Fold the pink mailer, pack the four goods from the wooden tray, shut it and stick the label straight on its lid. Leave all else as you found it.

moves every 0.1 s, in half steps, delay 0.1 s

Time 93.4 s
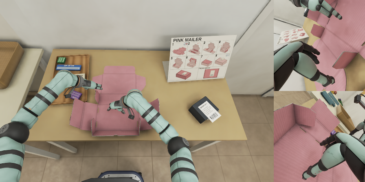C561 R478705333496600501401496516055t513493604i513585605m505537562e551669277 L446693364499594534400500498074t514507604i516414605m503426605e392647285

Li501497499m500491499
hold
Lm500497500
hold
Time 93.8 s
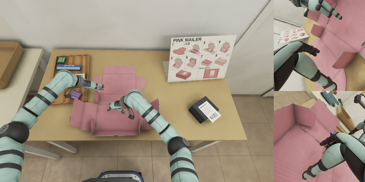C561 R478705333496600501401496516055t513493604i513585605m505537562e551669277 L446693364499594534400500498081t512510603i518412605m503410605e392647285

hold
Rt500496499i501505498m499501505
Rt499488495i502513494m498512522
Rt499482490i504521488m498542534
Rt501480487i504521487m499561525
Rt500486489i503515489m500557507
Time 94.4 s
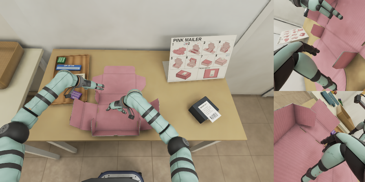C561 R478705333496600501401496516081t512479598i515599600m503560594e551669277 L446693364499594534400500498081t512510603i518412605m503410605e392647285

Ri502508493m501534495
Ri501505495m500515495
Ri501503495m500508496
hold
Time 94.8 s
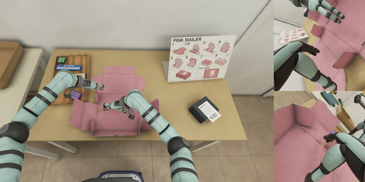C561 R478705333496600501401496516081t512469589i517608594m504607593e551670277 L446693364499594534400500498081t512510603i518412605m503410605e392647285

hold
R500514490t500503503i500490507m500497503 L503502498t500492501i500504501m500504500
R502532482t500509507i500488509m500491508 L503506498t500487501i500509501m500509500
R502540482t500511508i500488509m500488509 L503508498t500485501i500511500m500512500
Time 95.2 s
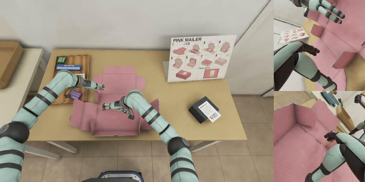C561 R478707332497600501401496516081t512470591i518605594m504608593e552672276 L446694364499594534400500498080t513506604i518416606m503412605e393647285

R502540482t500510507i500488508m500487509 L503508498t500487500m500512500
R500538480i500487506m500487507 L503510498t500487500i500503498m500512500
R500534483t500504503i500493504m500487505 L505510496t500487500i500506499m500512500
R500524490t500505502i500496502m500494502 L504508495t500494500i500511500m500512500
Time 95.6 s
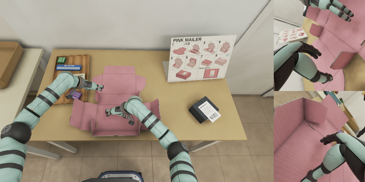C561 R478717328496600501401496516081t512482599i518589604m504593604e551676272 L446697364499594534400500498050t513489605i518425605m503428605e394649285

R501514494t500506503m500496501 L502508496t500494500i500512500m500512500
R500508497t500508503i500497501m500498500 L503512498t500491500i500512500m500512500
R502508499t500505502 L503518498t500490500i500512500m500511500
R502508499t500504502 L500522497t500491500m500505500
